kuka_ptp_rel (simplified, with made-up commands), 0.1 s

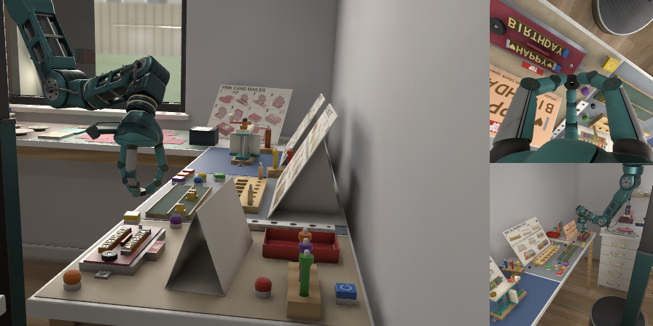R joints 9 23 84 -37 -90 -118, 516 -138 112, 0 0 -100, -23 97 0, 21, tips 0 -17 152, 17 10 152, -17 10 152. Torso joints 826. Base. Camera 1055 -980 372, -33 92 -20, 94 35 4

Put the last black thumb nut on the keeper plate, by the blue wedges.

PTP_REL {A1 -0.07, A2 -0.17, A3 -2.34, A4 -0.14, A5 1.98, A6 1.57}
GRIP(6.4)
SET_middle({middle_x -1.0, middle_y 0.0, middle_z 0.0})
